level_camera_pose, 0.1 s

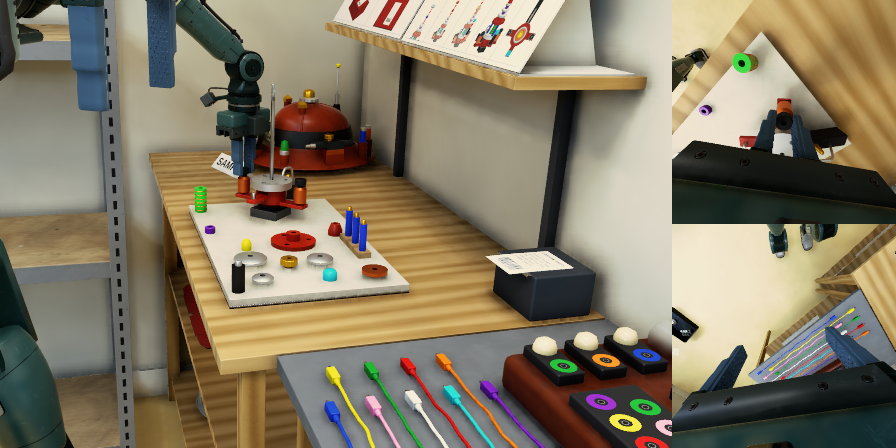R -159 97 615, 0 100 0, 20 0 98, 110. L -173 408 1536, 0 100 0, 60 0 80, 21. Base. Camera 1273, 1 32 95, 100 -4 0
R460524404500600500520500598110 L457602634500600500560500580021 B500500500

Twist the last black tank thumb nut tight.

L457602634500600500590500543014
